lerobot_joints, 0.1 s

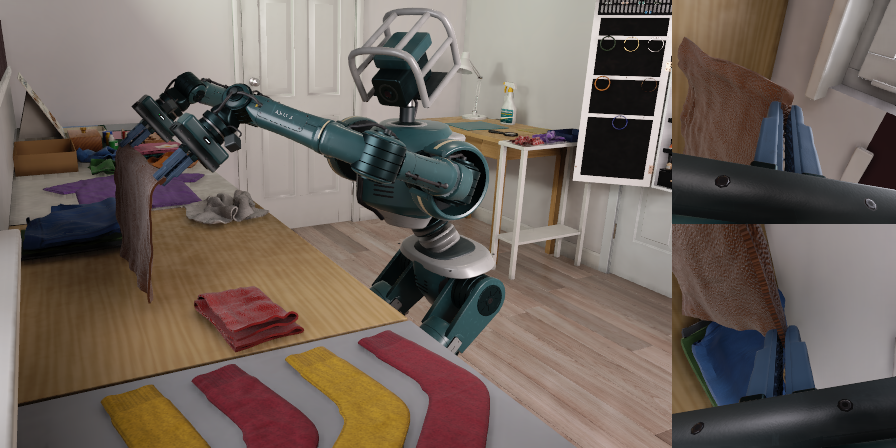R joints 113 42 -92 81 71 -66 -46, 667 -247 1069, 78 0 -62, 62 0 78, 5. L joints 110 25 -87 78 63 -75 -34, 663 118 1068, 78 2 -62, 62 -1 78, 4. Torso joints 243. Base. Camera 904 1275 1337, -45 -84 -30, -88 47 1
{"right_j1.pos": 113.1, "right_j2.pos": 41.9, "right_j3.pos": -92.3, "right_j4.pos": 81.2, "right_j5.pos": 71.1, "right_j6.pos": -66.4, "right_j7.pos": -46.2, "right_grip.pos": 4, "left_j1.pos": 109.9, "left_j2.pos": 24.9, "left_j3.pos": -87.2, "left_j4.pos": 78.1, "left_j5.pos": 62.9, "left_j6.pos": -75.4, "left_j7.pos": -33.9, "left_grip.pos": 4, "t1.pos": 243.4, "forward.pos": 0.0, "left.pos": 0.0, "turn_left.pos": 0.0}

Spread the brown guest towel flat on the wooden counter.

{"right_j1.pos": 112.8, "right_j2.pos": 45.3, "right_j3.pos": -92.6, "right_j4.pos": 87.8, "right_j5.pos": 70.2, "right_j6.pos": -67.7, "right_j7.pos": -43.1, "right_grip.pos": 6, "left_j1.pos": 110.3, "left_j2.pos": 27.6, "left_j3.pos": -88.8, "left_j4.pos": 84.9, "left_j5.pos": 63.4, "left_j6.pos": -76.6, "left_j7.pos": -29.5, "left_grip.pos": 0, "t1.pos": 243.8, "forward.pos": 0.0, "left.pos": 0.1, "turn_left.pos": 0.0}
